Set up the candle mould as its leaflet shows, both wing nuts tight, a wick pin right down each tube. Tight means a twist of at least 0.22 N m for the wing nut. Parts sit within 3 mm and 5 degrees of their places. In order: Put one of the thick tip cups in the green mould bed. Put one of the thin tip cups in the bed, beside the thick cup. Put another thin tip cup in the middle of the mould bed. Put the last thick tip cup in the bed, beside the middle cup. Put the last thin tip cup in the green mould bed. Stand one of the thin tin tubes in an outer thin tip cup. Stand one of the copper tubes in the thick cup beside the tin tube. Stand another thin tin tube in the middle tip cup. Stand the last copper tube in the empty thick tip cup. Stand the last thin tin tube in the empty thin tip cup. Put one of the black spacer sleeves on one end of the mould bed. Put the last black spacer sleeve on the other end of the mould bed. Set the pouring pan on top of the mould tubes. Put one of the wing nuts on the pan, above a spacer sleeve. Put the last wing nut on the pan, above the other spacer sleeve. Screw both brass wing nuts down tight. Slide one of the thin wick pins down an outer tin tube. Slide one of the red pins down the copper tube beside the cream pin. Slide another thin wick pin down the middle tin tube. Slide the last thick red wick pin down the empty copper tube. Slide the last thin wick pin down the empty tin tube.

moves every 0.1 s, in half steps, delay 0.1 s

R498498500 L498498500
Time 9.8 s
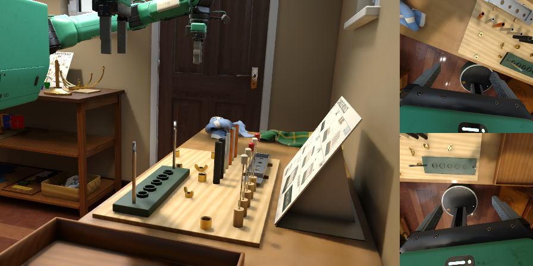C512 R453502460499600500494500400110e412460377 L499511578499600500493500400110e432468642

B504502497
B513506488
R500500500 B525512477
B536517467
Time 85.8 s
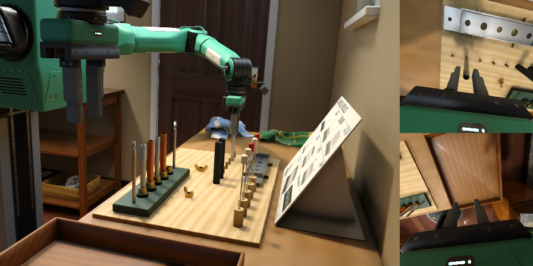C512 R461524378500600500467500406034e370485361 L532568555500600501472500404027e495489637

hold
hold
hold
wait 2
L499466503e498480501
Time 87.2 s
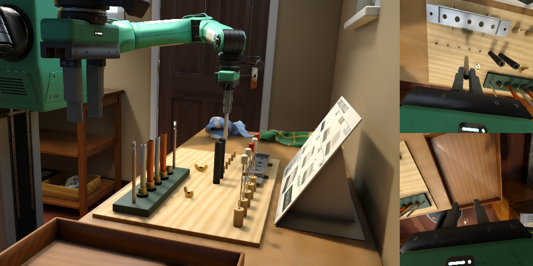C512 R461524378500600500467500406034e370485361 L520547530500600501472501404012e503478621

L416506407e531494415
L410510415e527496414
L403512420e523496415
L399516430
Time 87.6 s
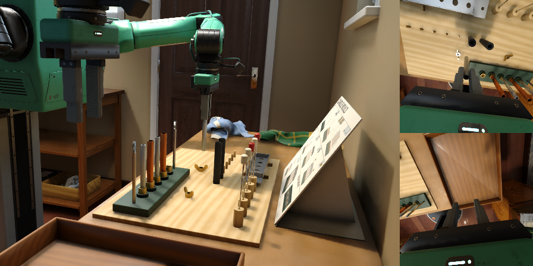C512 R461524378500600500467500406034e370485361 L501549511500600501472501404012e509477602

L396520440
L412522455
L435520472
L466512489
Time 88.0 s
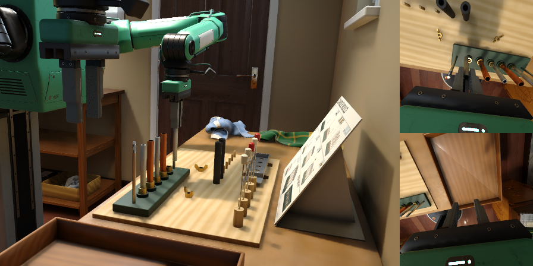C512 R461524378500600500467500406034e370485361 L483554500500600501472501404012e511478587

L489502500
L497498503
hold
L498500501
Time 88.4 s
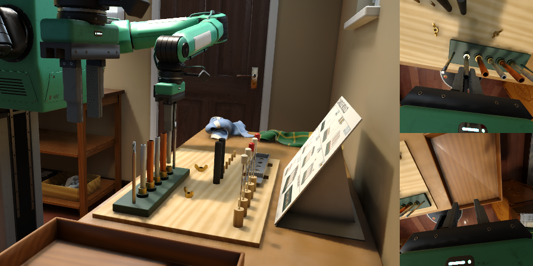C512 R461524378500600500467500406034e370485361 L481554500500600501472501404012e511479586

L498504501
L499510503
L499512503
L499512503
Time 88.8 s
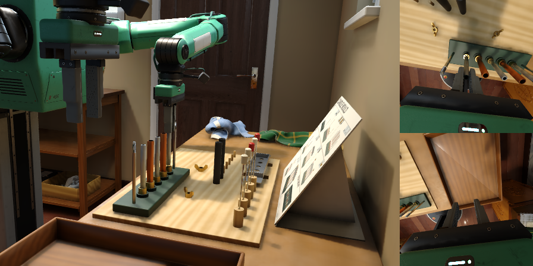C512 R461524378500600500467500406034e370485361 L481556500500600501472501404012e511480585

L499514503
L499514503
L499512503
L499510503
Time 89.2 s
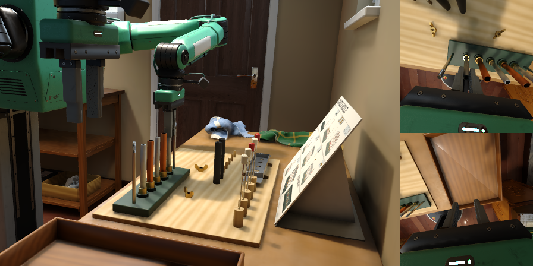C512 R461524378500600500467500406034e370485361 L481559500500600501472501404012e512482585

hold
hold
L499502503498500501511
hold
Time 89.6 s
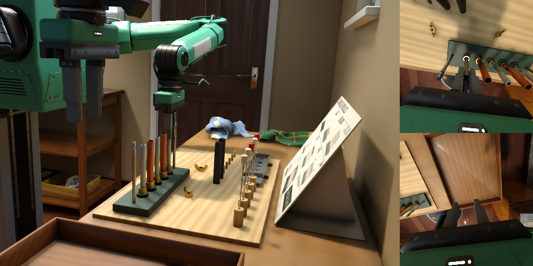C512 R461524378500600500467500406034e370485361 L481560500500600500472500404024e512483585

hold
hold
L497492503
L499468503
L501440502e494464502
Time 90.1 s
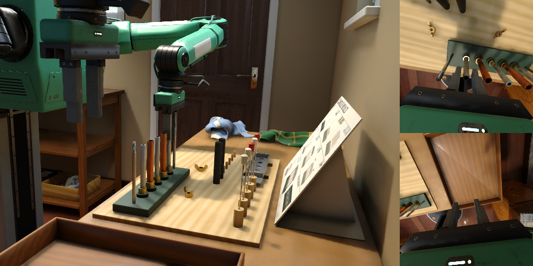C512 R461524378500600500467500406034e370485361 L481559500499600500472500404023e511482586

L515426501e493456511
L539430501500500500511
L577468500
L609508501
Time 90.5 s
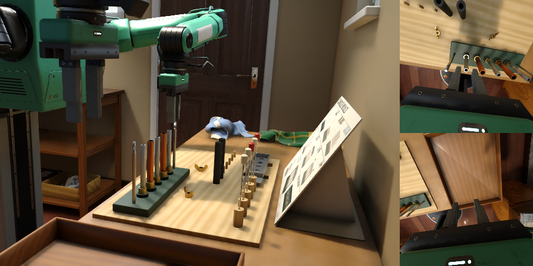C512 R461524378500600500467500406034e370485361 L487546499500600500472500404034e510475589

L619534500
L611544501e504532501
L583548500e504524492
L551544501e504524492
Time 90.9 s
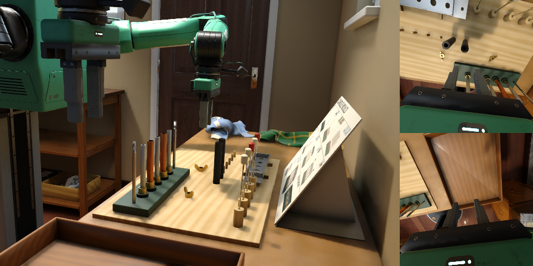C512 R461524378500600500467500406034e370485361 L511553499499600500472500404034e511481591

L522526503
hold
hold
hold
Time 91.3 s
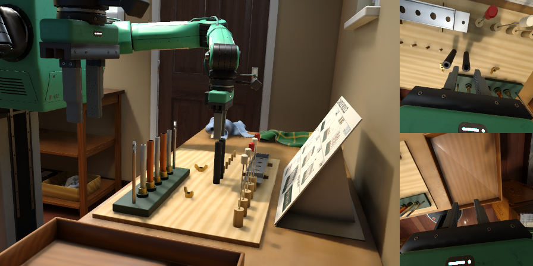C512 R461524378500600500467500406034e370485361 L516558499499600500472500404034e511483590

L498518501
L501538502
L499542503
L499530503
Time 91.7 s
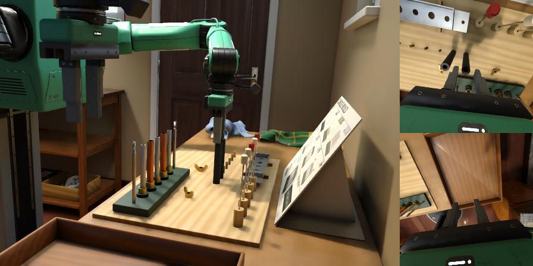C512 R461524378500600500467500406034e370485361 L516563499499600500472500404034e512487590

L499518503499502498500
L499510503
hold
hold
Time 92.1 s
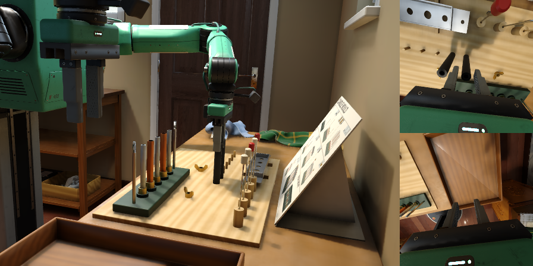C512 R461524378500600500467500406034e370485361 L516567499500600500471500404034e512488589

L499498503500500500466
hold
hold
hold
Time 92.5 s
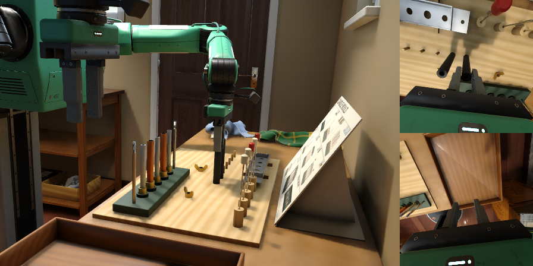C512 R461524378500600500467500406034e370485361 L516567499500600500471500404019e512488589

hold
hold
L498468501
L496434499
L487402492
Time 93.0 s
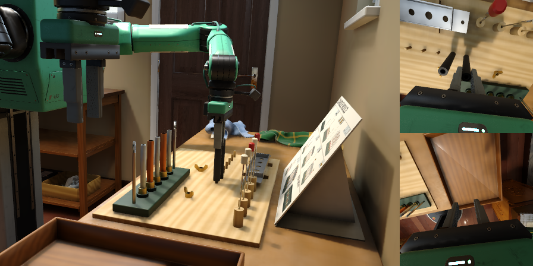C512 R461524378500600500467500406034e370485361 L516561499500600500471500404019e512485590

L476388479
L455392459e494440460
L438408439
L429424426
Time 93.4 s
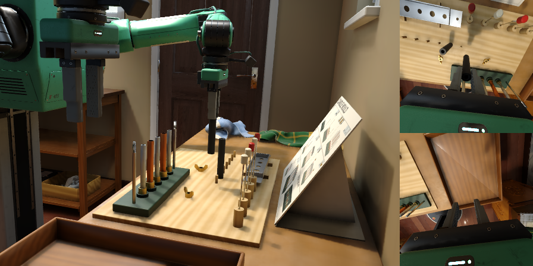C512 R461524378500600500467500406034e370485361 L507539490500600500471500404019e510473583

L423434421
L419446421
L415452418
L411460413e472472397
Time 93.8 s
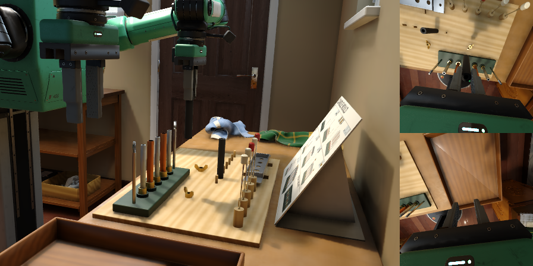C512 R461524378500600500467500406034e370485361 L490527472500600501471501404019e507466563

L413466412e466474398
L413476412
L417484415
L432498435
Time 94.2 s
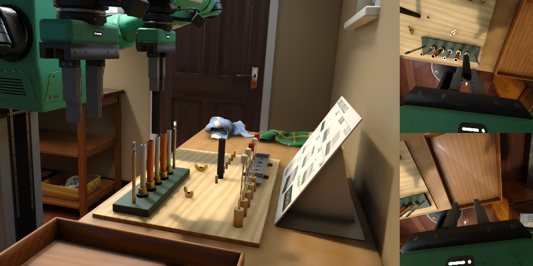C512 R461524378500600500467500406034e370485361 L472522452500600501471501404019e499462542

L453508457
L476508479
hold
hold
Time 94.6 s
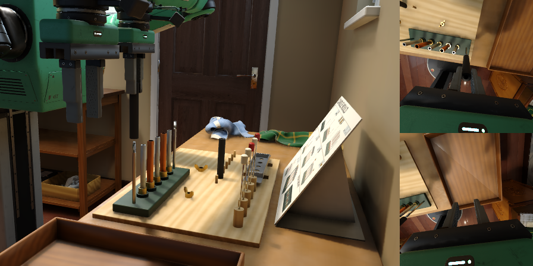C512 R461524378500600500467500406034e371485361 L466523446500600500471500404019e496462535

hold
L499504503
L499510503
L499512504
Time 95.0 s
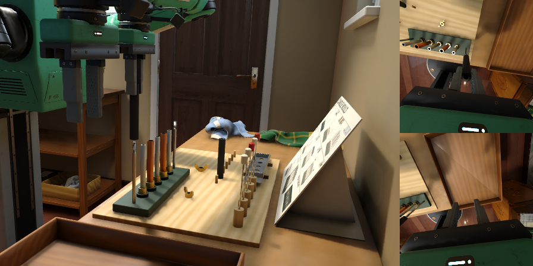C512 R461524378500600500467500406034e370485361 L466524446500600500471500404019e496463535

L499510504
L499508503
L499508503
hold
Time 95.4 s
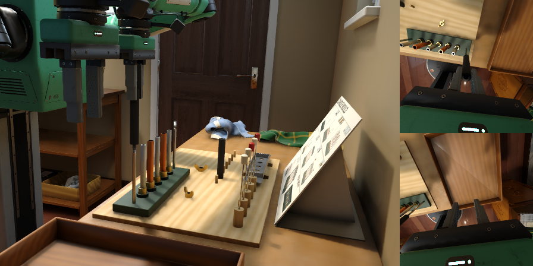C512 R461524378500600500467500406034e370485361 L466527446500600500471500404019e496464535

L499500503
hold
hold
L497522503
L497548503
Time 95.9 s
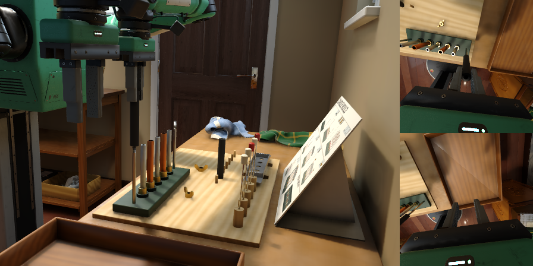C512 R461524378500600500467500406034e370485361 L466529446500600500471500404019e496465534

L499576503
L501592502e503542486
L499596503e503546486
L497590503
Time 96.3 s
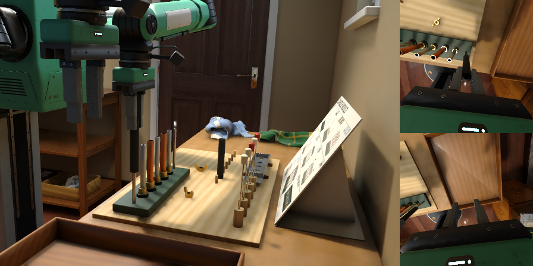C512 R461524378500600500467500406034e371485361 L466548446500600501471500404019e498474532

L499572504
L499554504
L499536503
L499524503
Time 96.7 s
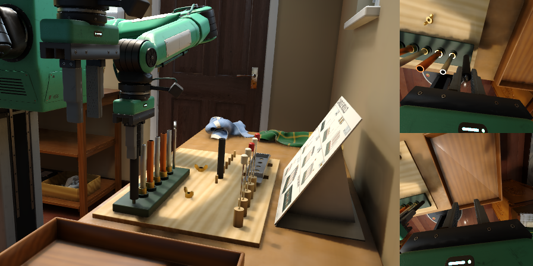C512 R461524378500600500467500406034e370485361 L466561446500600500471500404019e498481531

L499510503
hold
L499502503
hold
L499502503500500500511
hold
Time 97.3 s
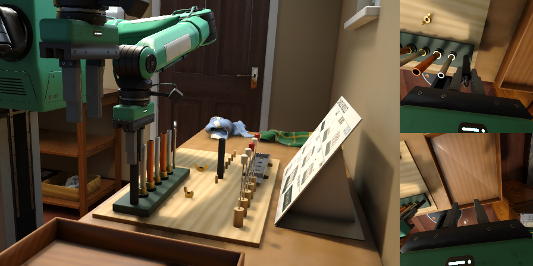C512 R461524378500600500467500406034e370485361 L466562446500600500471500404019e498482531

hold
hold
L497492503
L497468503
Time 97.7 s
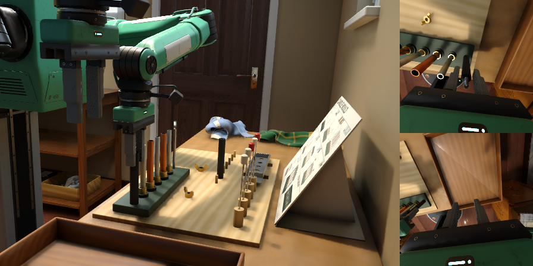C512 R461524378500600500467500406034e370485361 L466562446500600500471500404030e498482531

L499442503
L503420508
L511412519500500500504
L536436549
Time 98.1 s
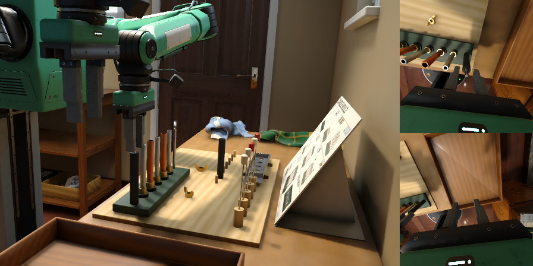C512 R461524378500600500467500406034e370485361 L466549447500600500471500404030e499474534

L559470577
L575494592e536490593
L577506596e532498597
L574512595
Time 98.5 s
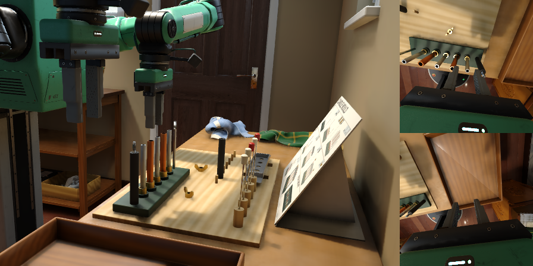C512 R461524378500600500467500406034e371485361 L480544463500600500471500404034e506471554

L573516593
L576518594502498499500
L577522596
L574524595e506514589
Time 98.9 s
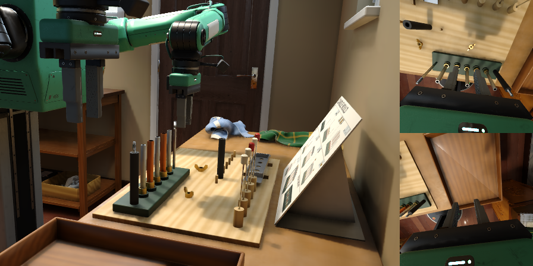C512 R461524378500600500467500406034e370485361 L496548482500600500472500404034e510475576

L576526594e502516589
L572526589e498518584
L570530588e495522576
L555528570e495518557
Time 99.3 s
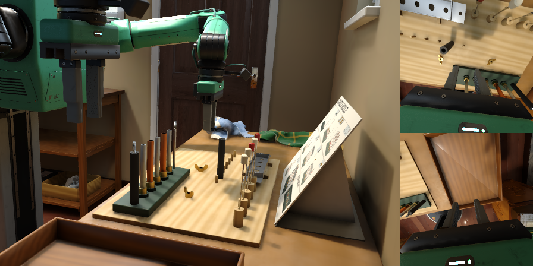C512 R461524378500600500467500406034e370485361 L512554502500600500472500404034e510478595

L537524550
L518512526
hold
hold
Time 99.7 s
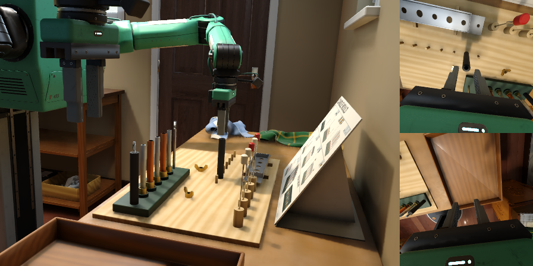C512 R461524378500600500467500406034e370485361 L519558510500600500472500404034e509480600

hold
L497520503
L497540503
L499542503
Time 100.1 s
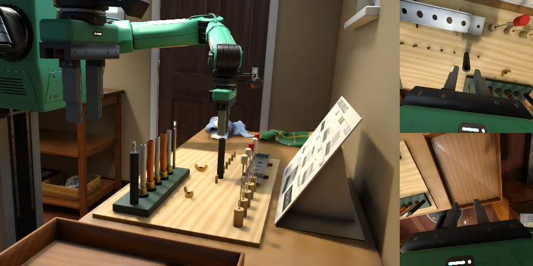C512 R461524378500600500467500406034e370485361 L519561510500600501472501404034e510482600

L498530501
L498520501
L499508503
L499502504
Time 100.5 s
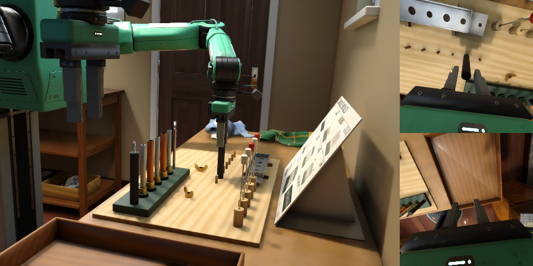C512 R461524378500600500467500406034e370485361 L519567510500600501472501404034e510485599

L499500503500500500466
hold
hold
hold
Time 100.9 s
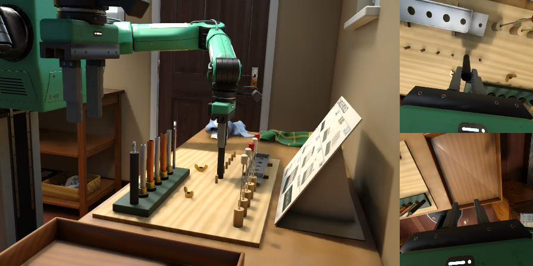C512 R461524378500600500467500406034e370485361 L519567510500600501472501404019e510485599

hold
hold
L499470503
L497440503
L488410502
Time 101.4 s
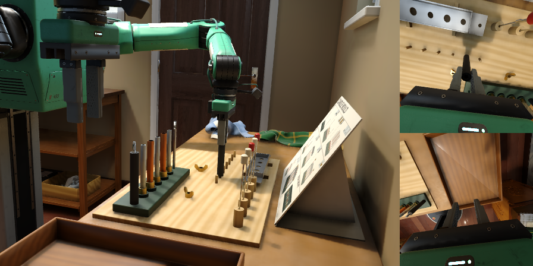C512 R461524378500600500467500406034e370485361 L519561510500600501472501404019e510482600

L473394503e490444508
L458386502e487438511
L442394504e486442507
L427406505
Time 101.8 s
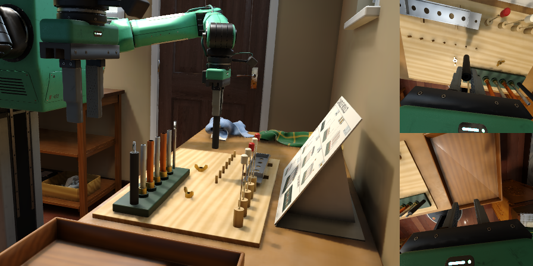C512 R461524378500600500467500406034e370485361 L511539510500600501472501404019e507470603

L415414505
L406428504
L401442503e487456494
L420472503
